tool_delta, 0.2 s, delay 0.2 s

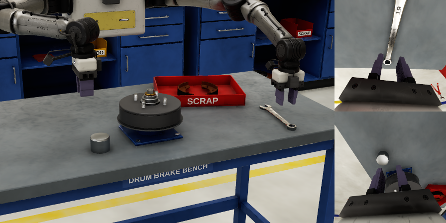R -232 502 1463, 0 100 1, -35 -1 94, 30. L 408 599 1671, 0 100 0, 97 0 26, 34. Base. Camera 682, 1 36 93, 100 -1 0

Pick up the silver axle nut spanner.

R517498501501500493500 L500500500 B500500500
